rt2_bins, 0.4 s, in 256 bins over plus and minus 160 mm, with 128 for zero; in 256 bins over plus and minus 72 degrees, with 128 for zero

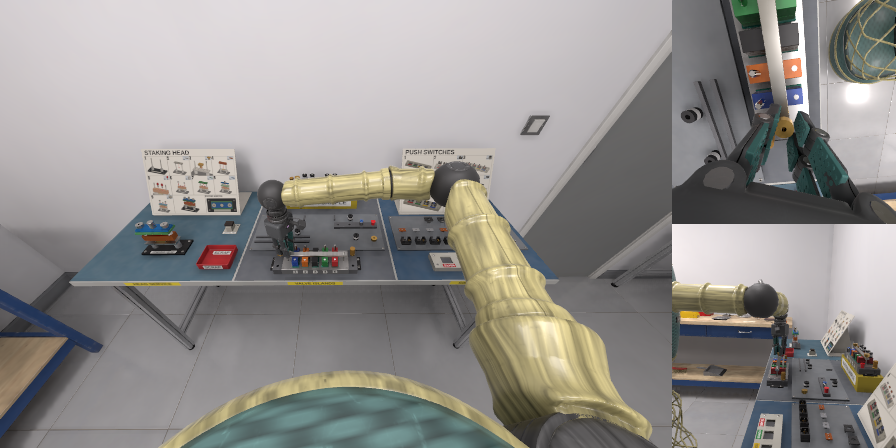R 686 73 85, 1 0 -100, -83 55 -1, 21. Head -10 42. Camera 133 -15 682, 73 -13 -67, -17 -99 0

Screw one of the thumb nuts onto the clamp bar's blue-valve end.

0 128 128 128 129 128 52 226 128 128
